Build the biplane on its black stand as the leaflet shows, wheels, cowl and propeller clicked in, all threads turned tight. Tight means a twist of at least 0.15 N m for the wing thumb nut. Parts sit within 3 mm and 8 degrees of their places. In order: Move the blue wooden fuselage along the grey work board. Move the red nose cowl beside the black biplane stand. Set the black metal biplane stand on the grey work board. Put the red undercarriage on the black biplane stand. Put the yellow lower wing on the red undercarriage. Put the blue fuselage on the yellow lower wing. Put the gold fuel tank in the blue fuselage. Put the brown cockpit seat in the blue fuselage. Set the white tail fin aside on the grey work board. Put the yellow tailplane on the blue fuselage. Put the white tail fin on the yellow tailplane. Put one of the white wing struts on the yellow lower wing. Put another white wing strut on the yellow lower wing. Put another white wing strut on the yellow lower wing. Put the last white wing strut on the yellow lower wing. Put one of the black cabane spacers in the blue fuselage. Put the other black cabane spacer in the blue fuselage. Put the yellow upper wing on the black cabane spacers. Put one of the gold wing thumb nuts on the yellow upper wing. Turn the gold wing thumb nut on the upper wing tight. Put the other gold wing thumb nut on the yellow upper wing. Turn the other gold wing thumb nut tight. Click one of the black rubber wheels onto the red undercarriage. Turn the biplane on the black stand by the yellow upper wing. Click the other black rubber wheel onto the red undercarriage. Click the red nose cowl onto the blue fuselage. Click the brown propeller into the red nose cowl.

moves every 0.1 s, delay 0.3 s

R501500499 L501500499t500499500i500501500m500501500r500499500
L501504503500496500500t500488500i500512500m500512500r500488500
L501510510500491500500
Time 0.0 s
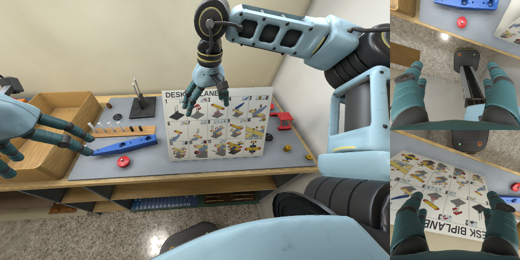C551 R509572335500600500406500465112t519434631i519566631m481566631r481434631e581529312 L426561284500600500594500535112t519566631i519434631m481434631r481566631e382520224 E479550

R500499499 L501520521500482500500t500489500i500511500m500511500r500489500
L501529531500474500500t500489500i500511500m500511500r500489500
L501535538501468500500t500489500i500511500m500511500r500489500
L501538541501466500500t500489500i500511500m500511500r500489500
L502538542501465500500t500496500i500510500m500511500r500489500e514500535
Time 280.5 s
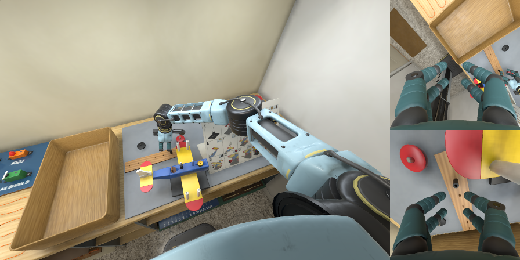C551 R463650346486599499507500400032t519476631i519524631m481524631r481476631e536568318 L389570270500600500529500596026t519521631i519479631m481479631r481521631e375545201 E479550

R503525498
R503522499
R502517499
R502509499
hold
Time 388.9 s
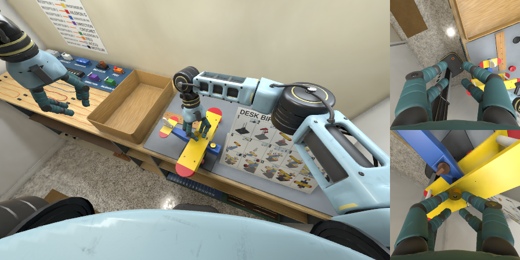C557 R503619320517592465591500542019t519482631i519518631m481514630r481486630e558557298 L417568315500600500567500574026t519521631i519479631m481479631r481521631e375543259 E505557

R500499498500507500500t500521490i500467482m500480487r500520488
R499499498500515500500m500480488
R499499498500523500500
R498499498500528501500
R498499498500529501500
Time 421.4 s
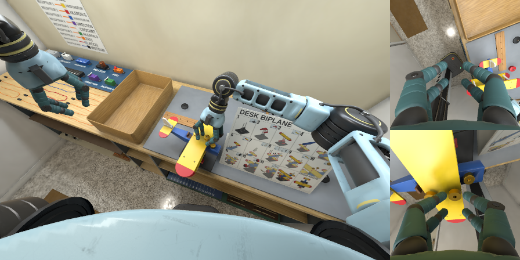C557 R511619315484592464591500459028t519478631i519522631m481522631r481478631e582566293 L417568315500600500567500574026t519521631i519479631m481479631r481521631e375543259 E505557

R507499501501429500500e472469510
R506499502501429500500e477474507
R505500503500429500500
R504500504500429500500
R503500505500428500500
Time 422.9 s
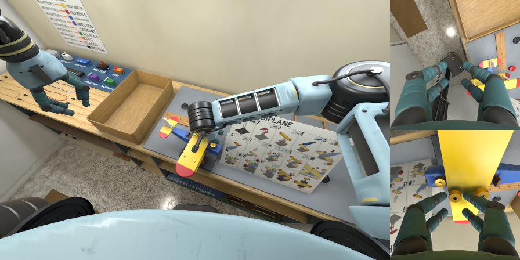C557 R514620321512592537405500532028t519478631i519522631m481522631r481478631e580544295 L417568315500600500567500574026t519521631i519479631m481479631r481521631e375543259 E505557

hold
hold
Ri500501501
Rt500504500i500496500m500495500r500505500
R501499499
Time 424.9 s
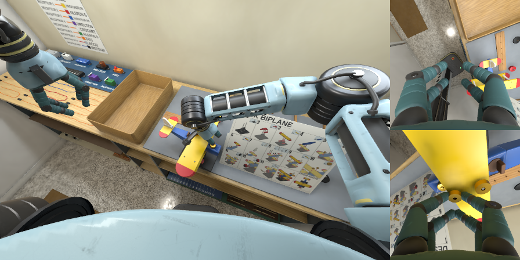C557 R516620320535592517454501589016t519484630i519516630m481506627r481494627e570549298 L417568315500600500567500574026t519521631i519479631m481479631r481521631e375543259 E505557

R499499493501572500500e497506500
R498499494500572500500e505505499
R497499494500572500500e511506499
R496499496500572500500
R496499497500572499500
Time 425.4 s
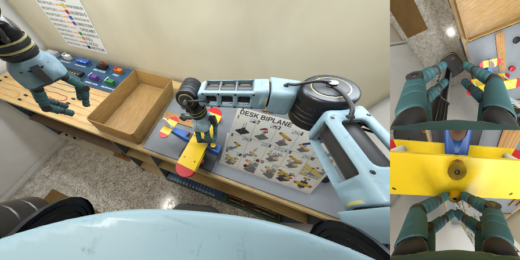C557 R515620317534592480549501587016t518484630i519516630m481506627r481494627e566553298 L417569315500600500567500574026t519521631i519479631m481479631r481521631e375543259 E505557

R495499498500572500500
R495499499500572500500
R495499501500572500500
R496499502500572500500
R497499503500572500500
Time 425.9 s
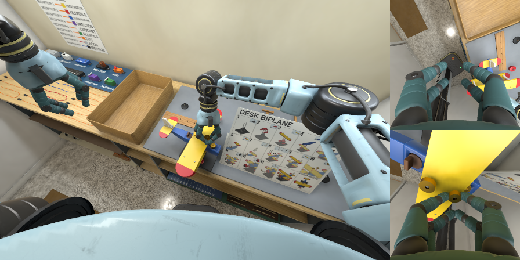C557 R512620315494592461599500485016t518484630i519516630m481506627r481494627e579557295 L417568315500600500567500574026t519521631i519479631m481479631r481521631e375543259 E505557

R498499504500572500500
R499499505500572500500
R500499505500572500500
R502499505500572500500e515496490
R503499505501572500500
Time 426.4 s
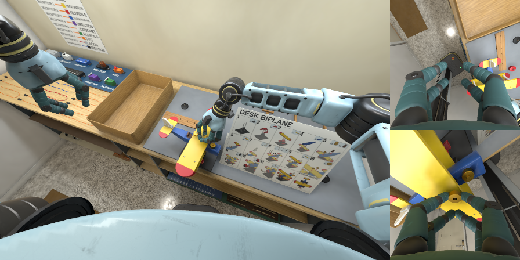C557 R509620317464592487531499405016t518484630i519516630m481506627r481494627e596556288 L417568315500600500567500574026t519521631i519479631m481479631r481521631e375543259 E505557

R504499504501572500500
R505499504501572500500
R505499503501565501500
R505499502501554501500e479506512
R504499500501537500500
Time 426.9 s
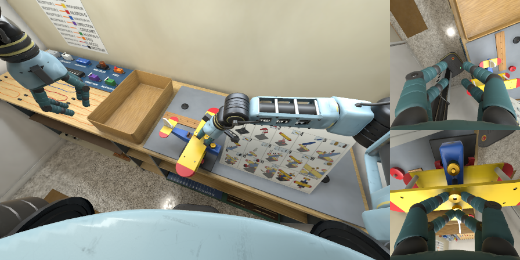C557 R510620321473593526430500429016t518484630i519516630m481506627r481494627e598556286 L417569315500600500567500574026t519521631i519479631m481479631r481521631e375543259 E505557

R503499500501520500500
R502499499
hold
hold
hold
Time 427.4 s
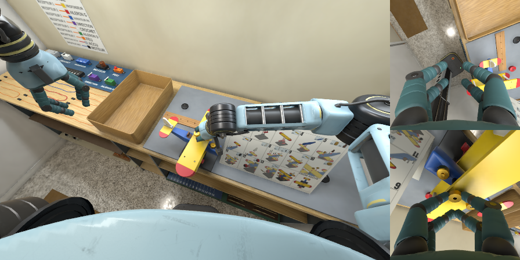C557 R512620322490592537403500474016t518484630i519516630m481506627r481494627e593558290 L417568315500600500567500574026t519521631i519479631m481479631r481521631e375543259 E505557

Rt500507498i500489496m500494497r500506497
R501499499500497500500t500501500i500501500m500501500r500501500
R500499499500488500500t500498500i500502500m500502500r500498500
R499499498500476500500t500496500i500504500m500504500r500496500
R498498497500458500500
R498498496500444500500e519489489
R498497495500435501500t500501500m500506501r500494501
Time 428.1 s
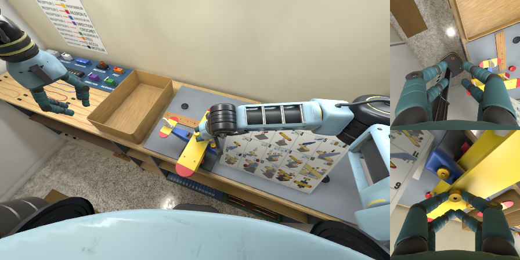C557 R511620322487592537406500467021t519482630i519519631m481508628r481493628e594557289 L417568315500600500567500574026t519521631i519479631m481479631r481521631e375543259 E505557

R498497494500432501500t500499500m500508502r500491502
R498497494500430501500m500509503r500491503
R499498494501430501500t500498501m500507503r500493503
R500499494500430501500m500505502r500495502
R502499493500430501500i500501501
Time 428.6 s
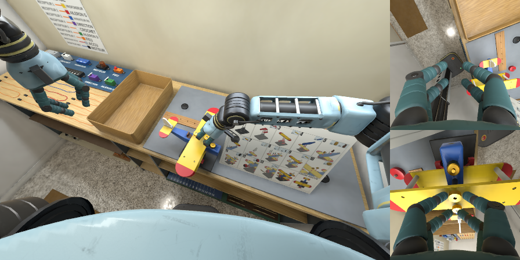C557 R509619319464593513465499406025t519480630i519521630m481515629r481485629e599555285 L417568315500600500567500574026t519521631i519479631m481479631r481521631e375543259 E505557

R503499493500430501500m500502500
R504499493500430501500
R505499494500430501500m500501500r500499500
R505499496500430501500
R506499497500430501500
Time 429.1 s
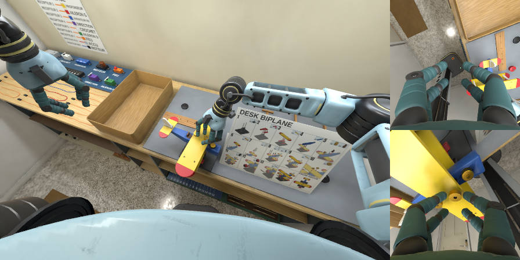C557 R510619316471592474565499424028t518478631i519522631m481521631r481479631e589557291 L417569315500600500567500574026t519521631i519479631m481479631r481521631e375543259 E505557

R507499498500430500500
R507499499501431500500
R506499501501431500500
R506499502500431500500
R505500503500430500500
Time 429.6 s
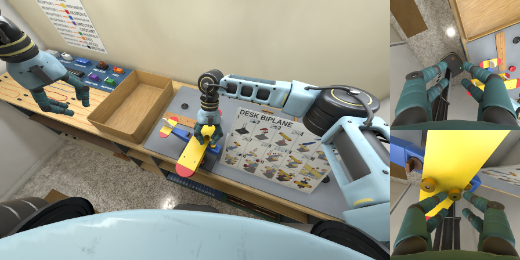C557 R513619315508592461598500520028t518478631i519523631m481522631r481478631e573556297 L417569315500600500567500574026t519521631i519479631m481479631r481521631e375543259 E505557

R504499504500430500500e489486502
R503500504500431500500e497482501
R502499505500431500500e504482500
R501500504500431500500
R499500504500431500500
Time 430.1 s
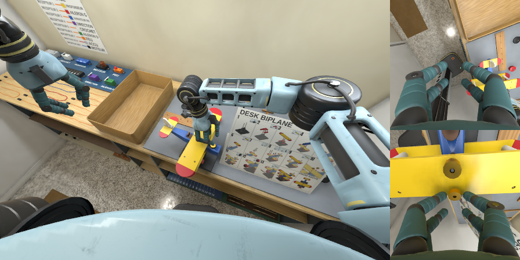C557 R516619317536592484540500592028t518478631i519523631m481522631r481478631e566553298 L417569315500600500567500574026t519521631i519479631m481479631r481521631e375543259 E505557

R498501504500431500500
R497501503500431500500
R497501502500433500500
R497501500500443500500
R498501500500456500500
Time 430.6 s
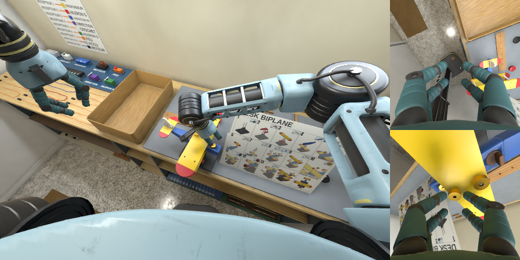C557 R515619321528592527431500573028t518478631i519522631m481522631r481478631e573544297 L417568315500600500567500574026t519521631i519479631m481479631r481521631e375543259 E505557

R498500499500473500500
hold
R500500499
hold
hold
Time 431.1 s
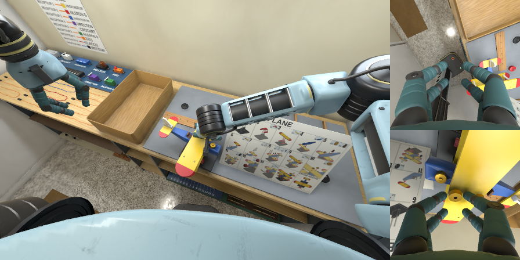C557 R513620322504592539401500510028t518478631i519522631m481522631r481478631e582541295 L417568315500600500567500574026t519521631i519479631m481479631r481521631e375543259 E505557

R501499499t500505500i500494500m500495500r500505500
hold
R501499499500501500500t500505500r500505500
Rt500501500i500499500m500495500r500505500
R501499499t500506498i500491497m500493498r500507498
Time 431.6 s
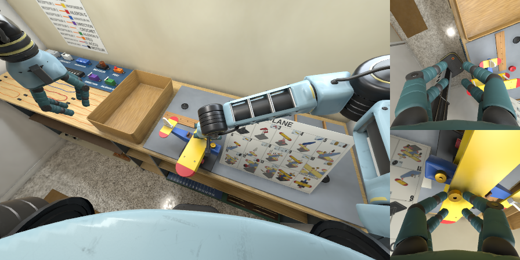C557 R513620322504592539400500509022t518481631i519519631m481519631r481481631e582541294 L417568315500600500567500574026t519521631i519479631m481479631r481521631e375543259 E505557

R501499499500502500500t500511495i500482493m500486494r500514494
R502499499500507501500t500516493i500475488m500481490r500519490
R502499498500514501500i500476489m500485492r500515492
R503499498500527500500t500515494i500476489m500489495r500511495
R504499497500540500500
